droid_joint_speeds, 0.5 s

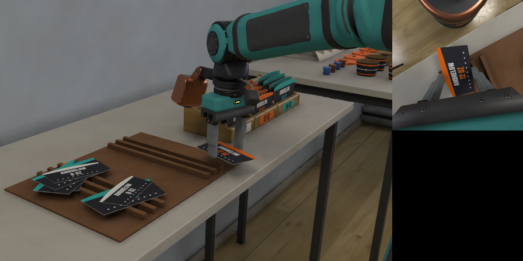R joints 33 -13 119 1 74 -14, 440 -247 47, 1 1 -100, 33 94 1, 65. Camera 16 602 430, 48 -81 -34, -86 -51 2

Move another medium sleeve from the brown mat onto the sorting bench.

[0.36, 0.11, -0.06, 0.00, -0.05, 1.16, 0.48]
